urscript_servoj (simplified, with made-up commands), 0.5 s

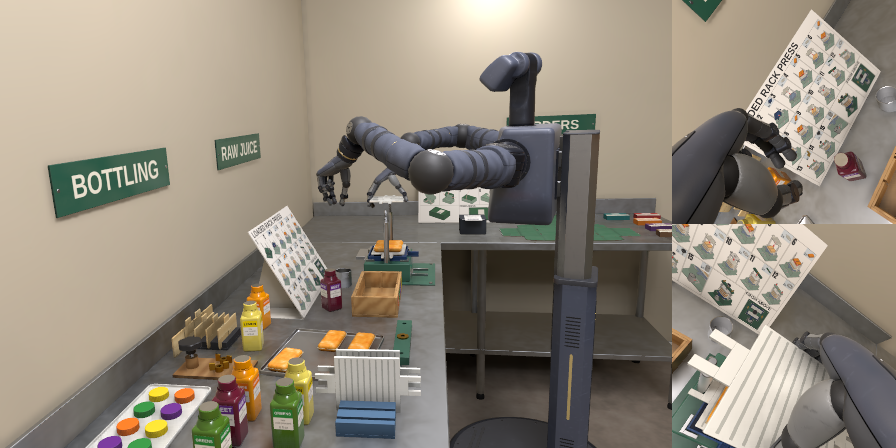R joints 100 43 -95 115 73 -70 63, 508 -97 1089, -14 4 -99, 96 26 -12, 96, tips 15 -18 119, 21 112 120, 4 102 126, -13 110 120, -28 110 98. L joints 102 77 -83 116 84 -71 26, 500 321 1167, 0 0 -100, -97 26 0, 20, tips 15 -29 125, 24 -64 126, 6 -64 125, -10 -41 66, -21 -39 59. Torso joints 757. Base. Camera -156 1631 1414, 44 -87 -21, -90 -44 -5
right: servoj([1.7375, 0.7462, -1.6529, 2.0034, 1.2747, -1.2198, 1.0987])
right: rq_move(0)
right: set_thumb([0.015, -0.018, 0.119])
right: set_index([0.021, 0.112, 0.120])
right: set_middle([0.004, 0.102, 0.126])
right: set_ring([-0.013, 0.110, 0.120])
right: set_little([-0.028, 0.110, 0.098])
left: servoj([1.7720, 1.3401, -1.4526, 2.0235, 1.4727, -1.2427, 0.4566])
left: rq_move(201)
left: set_thumb([0.015, -0.029, 0.125])
left: set_index([0.024, -0.064, 0.126])
left: set_middle([0.006, -0.064, 0.125])
left: set_ring([-0.010, -0.041, 0.066])
left: set_little([-0.021, -0.039, 0.059])
set_torso([0.757])
set_base([0.000, 0.000, 0.0000])

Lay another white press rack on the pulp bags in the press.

right: servoj([1.6806, 0.7082, -1.7352, 2.0030, 1.1501, -1.1879, 1.1559])
right: rq_move(2)
right: set_thumb([0.013, -0.012, 0.121])
right: set_index([0.021, 0.108, 0.121])
right: set_middle([0.004, 0.097, 0.126])
right: set_ring([-0.013, 0.105, 0.122])
right: set_little([-0.028, 0.109, 0.099])
left: servoj([1.7745, 1.3393, -1.4508, 2.0233, 1.4747, -1.2462, 0.4569])
left: set_little([-0.021, -0.040, 0.059])
set_torso([0.756])
set_base([0.000, 0.000, -0.0001])
